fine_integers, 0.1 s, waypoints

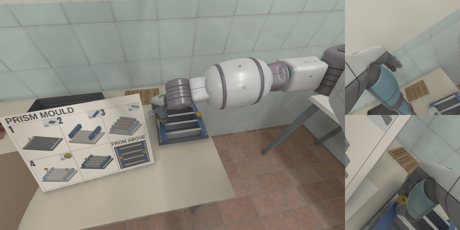R 624 -44 75, -1 1 -100, 95 30 -1, 18, tips 21 37 152, 31 78 154, 5 73 154. L 665 -73 588, 0 0 -100, -100 0 0, 119, tips 22 14 152, 30 -130 154, 6 -130 154. Base. Head -11 49. Camera 203 -16 576, 65 -13 -75, -20 -98 0
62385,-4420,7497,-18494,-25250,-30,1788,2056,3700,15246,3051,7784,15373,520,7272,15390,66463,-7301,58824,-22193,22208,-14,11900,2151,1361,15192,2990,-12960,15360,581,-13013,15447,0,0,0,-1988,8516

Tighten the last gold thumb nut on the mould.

62214,-4091,7504,-20896,-23383,73,360,2570,6222,14365,2964,6297,14868,650,6549,15084,66431,-7200,58837,-22225,22224,-4,11900,2151,1361,15192,2991,-12960,15360,581,-13013,15447,6,7,1,-1981,8528
